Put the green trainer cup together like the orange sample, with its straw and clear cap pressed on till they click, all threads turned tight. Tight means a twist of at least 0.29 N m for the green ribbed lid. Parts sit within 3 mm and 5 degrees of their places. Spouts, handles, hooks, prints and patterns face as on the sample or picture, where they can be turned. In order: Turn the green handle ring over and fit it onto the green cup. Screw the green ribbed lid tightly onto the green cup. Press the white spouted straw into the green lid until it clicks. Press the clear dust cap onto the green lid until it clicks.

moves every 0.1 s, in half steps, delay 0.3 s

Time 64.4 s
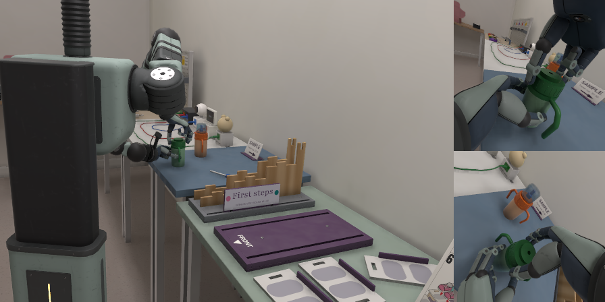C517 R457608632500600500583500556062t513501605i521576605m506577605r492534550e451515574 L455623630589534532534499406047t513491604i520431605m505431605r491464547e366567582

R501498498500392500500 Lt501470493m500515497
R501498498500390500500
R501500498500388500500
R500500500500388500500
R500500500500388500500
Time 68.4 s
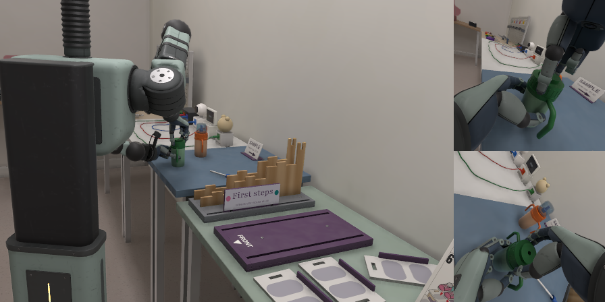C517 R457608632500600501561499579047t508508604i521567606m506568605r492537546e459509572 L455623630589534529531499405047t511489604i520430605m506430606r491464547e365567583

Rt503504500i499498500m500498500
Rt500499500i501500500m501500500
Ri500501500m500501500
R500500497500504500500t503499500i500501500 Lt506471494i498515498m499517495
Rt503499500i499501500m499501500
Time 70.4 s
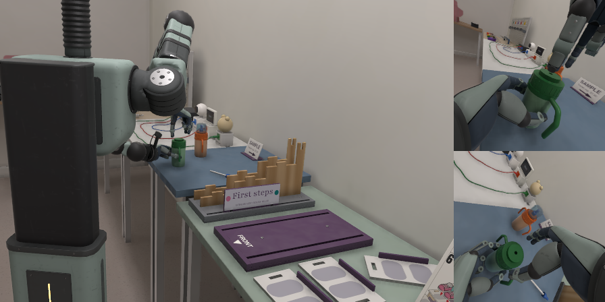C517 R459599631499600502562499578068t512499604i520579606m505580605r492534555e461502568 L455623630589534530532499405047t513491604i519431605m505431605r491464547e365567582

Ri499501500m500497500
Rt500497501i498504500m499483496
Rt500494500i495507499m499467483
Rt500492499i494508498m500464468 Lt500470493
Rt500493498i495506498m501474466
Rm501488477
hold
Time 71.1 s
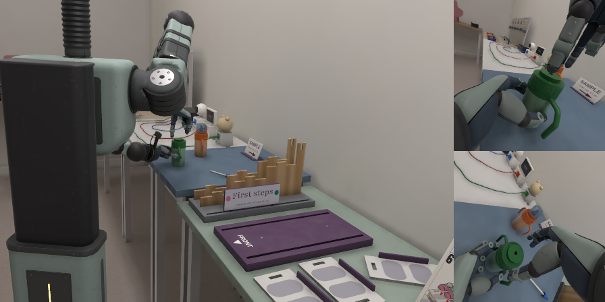C517 R458599631499600502562499578064t512496605i518583605m504563600r492534555e461502568 L455623630589534530532499405047t513491604i519431605m505431605r491464547e365567582

Rm500498494
Rm500499495
Rm500500496
hold
hold
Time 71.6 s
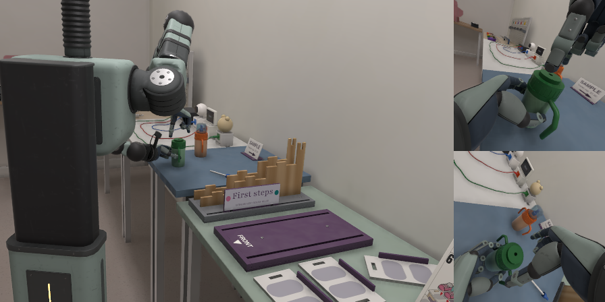C517 R458599631499600502562499578061t512489603i513589604m505537565r492534555e461502568 L455623630589534530532499405047t511490604i519431605m505431605r491464547e365567582

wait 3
R508494496504502498500t500508502i500491502
R517490493510504497500t500512502i500488502
R536482484517504493500t500515501i500486501 Lt503470493
R555478476524506488500t500513500i500488500
R571478467529508487500t500511500i500489500
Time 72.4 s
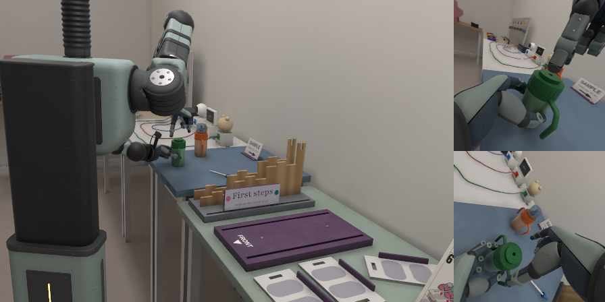C517 R460599631500600505563496577052t512495604i513582605m505537562r492534555e462501567 L455623630589534530532499405047t511490604i519431605m505431605r491464547e365567582

R580480462531506488500t500510500i500489500
R587484455527506490500t500511500i500488500
R588492450525504493500t500511500i500488500
R588500447520504497500t500509500i500495500
R586506446516502502500t500502500i500496500
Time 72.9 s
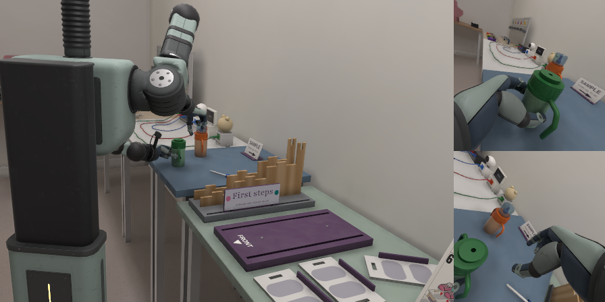C517 R480594623511595529566471569026t512512605i513564605m505537562r492534555e468497563 L455623630589534530532499405047t511490604i519431605m505431605r491464547e365567582

R583514444510500507500t500503500
R580526442503500512500i500496499
R571540443496500519500t501511497i501489497m500500498r500500499
R558550448491498526500t500502500i499499500m500500501r500499500e624526417
R532556459486496529500t501507498i501495499m500500499r500500499e597534435
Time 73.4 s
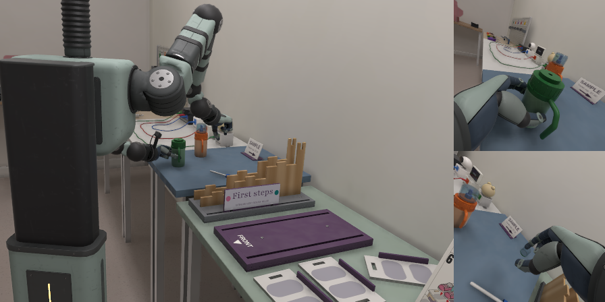C517 R503597609508591540568466565014t512520605i513557605m505537562r492534555e490497556 L455623630589534530532499405047t512490604i519431605m505431605r491464547e365567582

R510562473483494530500t499497501i499505501m500500501r500500501e562540466
R492564484483494527500
R484560491485496524500i499504501
R486542495491498513500t500498501
R495524496496500505500
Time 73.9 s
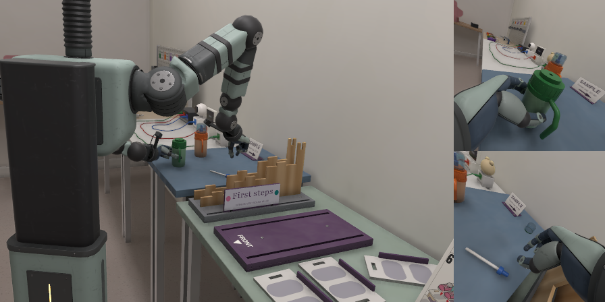C517 R510614600483595528572493569008t513525604i513554605m505537562r492534555e512506543 L456623630589534530532499405047t512491604i519431605m505431605r491464547e365567582

R498512496
R498506496
hold
hold
hold
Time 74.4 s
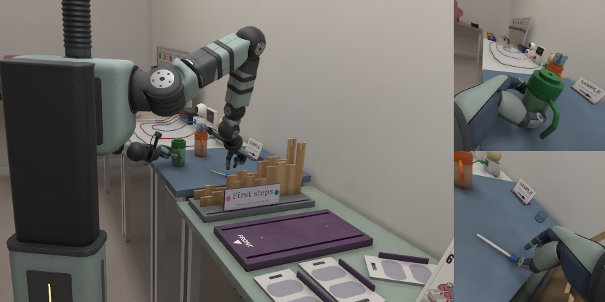C517 R509621599477594523571500570011t512523605i513556605m505537562r492534556e514511545 L456623630589534530532499405047t512490604i519431605m505431605r491464547e365567582

R498498499 Lt504470493m500515497
R498500499
R497514498
R494528498501498498500
R496532499
R498528499t500503500i500499500
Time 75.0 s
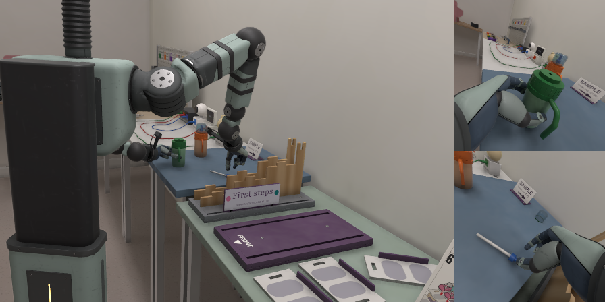C517 R509621599477594524571500570011t512523605i513556605m505537562r492534556e514511546 L456623630589534530532499405047t512491604i519431605m505431605r491464547e365567582

R497520498t500507500i500496500
R498514496
R498508496t500506499i500495500 L497498498
Rt500506499i500495500
Rt500505500i501495500
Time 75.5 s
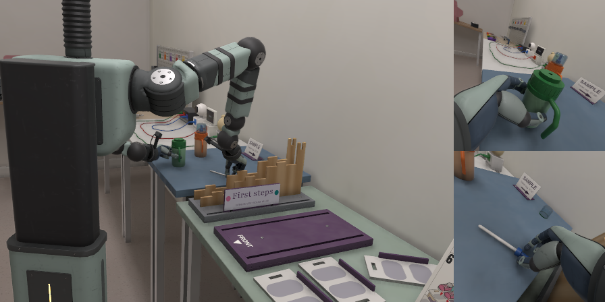C517 R508629599477594524571500571007t513526605i513554605m505537562r492534556e515518549 L456623630589534530532499405047t513491604i519431605m505431605r491464547e365567582

Ri501495500
Rt501502499i501496499r500500499
Rt501507497i501492497m500500498r500500498
Rt501511495i501489495m500500497 Lt502470493i500514498
Rr500500497
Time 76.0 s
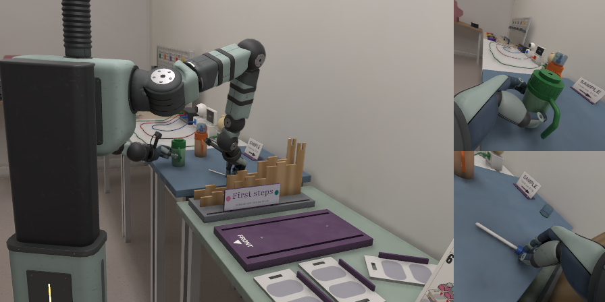C517 R508630599477594524571499571000t512531605i513549606m505537562r492534556e515519550 L455623630589534530532499405047t513491604i519431605m505431605r491464547e365567582

R498496499t501512496i502489496m500500497
R498490499r500500498
R498480499m500500497r500500498
R496466499502492497500
R493456500504484491500m500500497r500500498
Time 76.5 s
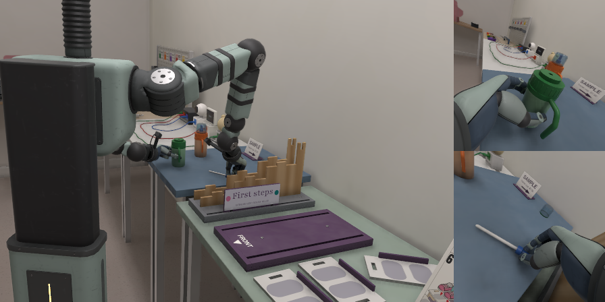C517 R508629599477594524571499571000t513532604i513548605m505537558r492534552e515519549 L455623630589534530532499405047t512491604i520431605m505431605r491464547e365567582

R489452502508478486500
R486452505509472481500m500500498r500500498
R483452507509470481500m500500498r500500498
R480452508509470481500
R479452509510470480500
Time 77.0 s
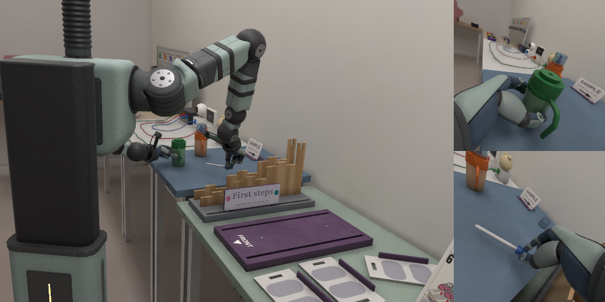C517 R507619600482595525558489581000t513532604i514548605m505537555r492534550e514511545 L455623630589534530532499405047t512491604i520431605m505431605r491464547e365567582

R477452511510470480500m500501499r500501499
R473452513510470480500
R471452513510470480500
R469452515512470479500
R468452514512470479500t502511496r499501499e497484488
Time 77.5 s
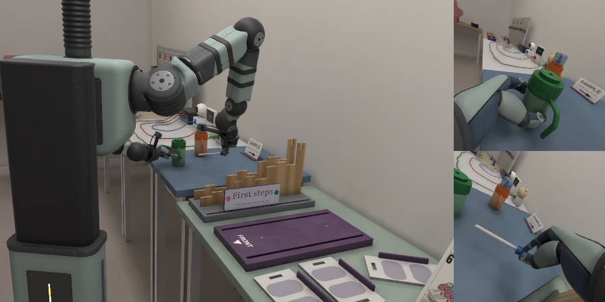C517 R502607603491595529533475591000t513532604i514548605m505538553r492535548e512505542 L455623630589534530532499405047t512491604i520431605m505431605r491464547e365567582

R468452514511472478500e493482490
R467454515511472478500e487482493
R464456519511472478500e488484496
R464456519511472478500e487484498
R463456517511472478500
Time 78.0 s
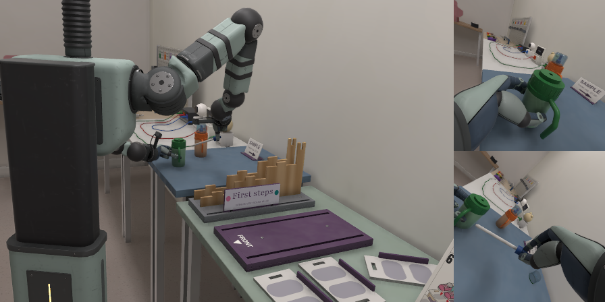C517 R494594608501592538502462592000t513532604i514548605m505538553r491536547e510499538 L456623630589534530532499405047t512491604i520431605m505431605r491464547e365567582

R463460517511472478500
R463462517514472478500
R463464517514472478500
R464464519512472477500
R464466519512474477500
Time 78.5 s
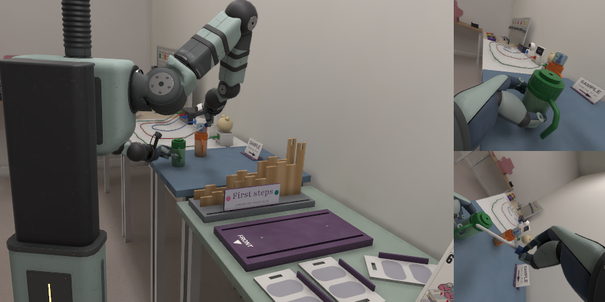C517 R484582614509586551466455582000t513532604i514548605m505538553r491536547e506494537 L455623630589534530532499405047t512491604i520431605m505431605r491464547e365567582

R463470517514474478500
R463474517514474478500
R465476517515474476500
R467478515515474476500
R467480515515474476500
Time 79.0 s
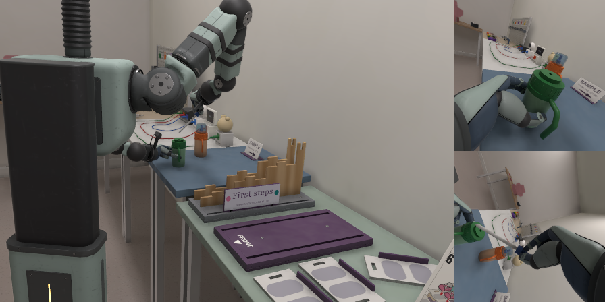C517 R476575619512577562440456567000t513532604i514548605m505538553r491536547e502492538 L455623630589534530532499405047t512491604i520431605m505431605r491464547e365567582

R468484516515476476500
R469488515515476476500
R472492512515474476500
R475496511515476476500
R475500511515476476500
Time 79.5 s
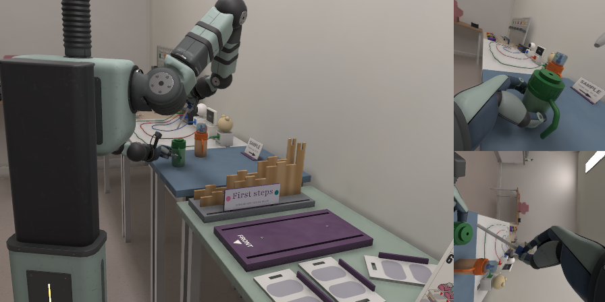C517 R467569625512564576416465542000t513532604i514548605m505538553r491536547e498491543 L455623630589534530532499405047t512491604i520431605m505431605r491464547e365567582

R477504511516476477500
R480508508516476477500
R483512507516476477500
R484516505516476477500
R488520503516478477500
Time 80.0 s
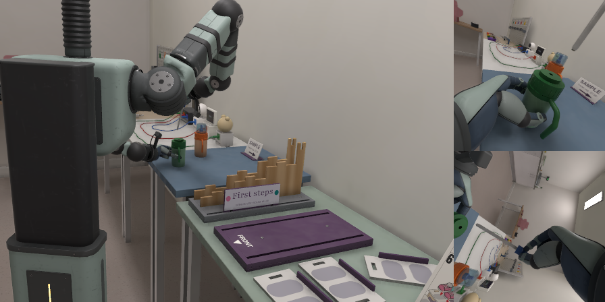C517 R461569628507551586404479520000t513532604i514548605m505538553r491536547e497494547 L455623630589534530532499405047t512491604i520431605m505431605r491464547e365567582

R492524501515480479500
R494522501509488487500
R496518499
R498512496
R498506496
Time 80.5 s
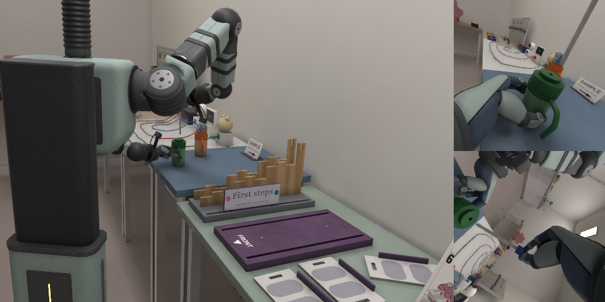C517 R458574630497537593400498498000t513532604i514548605m505538553r491536547e496499553 L455623630589534530532499405047t512491604i520431605m505431605r491464547e365567582

hold
hold
R498498499
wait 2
R497500498502500504500
R497504498501500508500
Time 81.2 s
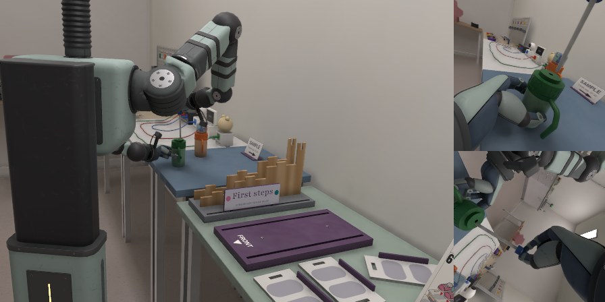C517 R458577630497537593400498498000t513532604i514548605m505538553r491536547e497502555 L455623630589534530532499405047t512491604i520431605m505431605r491464547e365567582

R498506499503500507500
R498508499
R497508498
R497510498
R497510498 Lt504470493i498515498m500516496
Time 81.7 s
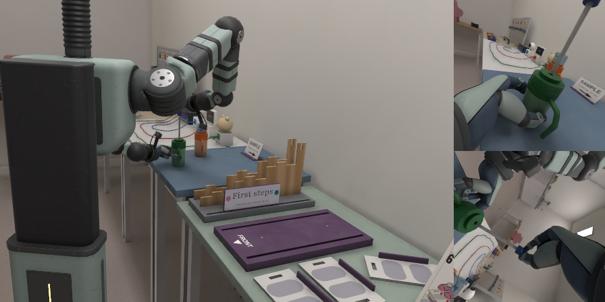C517 R458578631496535593400494498000t513532604i514548605m505538553r491536547e498505556 L456623630589534530532499405047t512491604i520431605m505431605r491464547e365567582

R498510496
R498506496
R497504498
R497500498
hold
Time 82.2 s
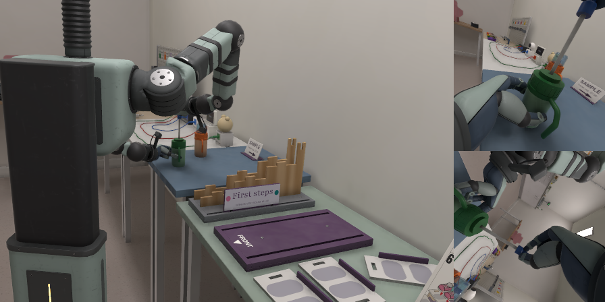C517 R458581630496535594400494498000t513532604i514548605m505538553r491536547e499507558 L455623630589534530532499405047t513491604i519431605m505431605r491464547e365567582

hold
hold
R500522497t503518493i503483493r500500501 Lt501470493m500515496
R500546497t504526487i505475487
R498554499t504527487i505474487
R498550499498500499500i504474486
